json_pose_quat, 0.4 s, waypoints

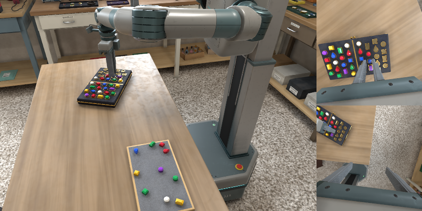R 460 -250 258, 0 0 -100, 0 -100 0, 128. L 613 30 58, 0 0 -100, -38 -93 0, 21. Base. Camera 616 1064 629, -17 -78 -60, -98 21 0
{"right": {"position": [0.460, -0.250, 0.258], "rotation": [0.001, -1.000, 0.000, 0.001], "gripper": 0.128}, "left": {"position": [0.613, 0.030, 0.058], "rotation": [0.000, -0.981, 0.193, 0.002], "gripper": 0.021}, "base": [0.000, 0.000, 0.000]}

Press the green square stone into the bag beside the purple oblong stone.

{"right": {"position": [0.460, -0.249, 0.258]}, "left": {"position": [0.603, 0.171, 0.068], "rotation": [0.001, -0.971, 0.240, 0.000]}}
